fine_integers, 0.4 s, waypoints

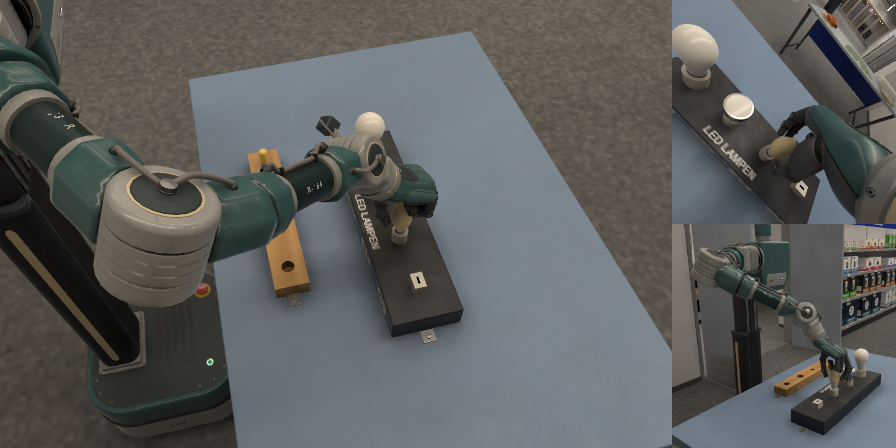R 564 -235 116, -1 -1 -100, 96 29 -1, 40, tips 15 19 124, 24 74 125, 7 74 125, -10 41 66, -22 40 59. Base. Camera 347 -770 874, 12 58 -81, 97 -23 -2
56411,-23491,11574,-18698,-25208,207,3971,1536,1941,12437,2406,7414,12513,661,7408,12521,-986,4052,6590,-2180,3962,5933,0,0,0

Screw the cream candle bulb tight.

56599,-23589,11646,-13822,-28224,59,3931,1536,1866,12434,2406,7407,12511,663,7415,12518,-986,4053,6602,-2077,3859,6006,10,4,-2
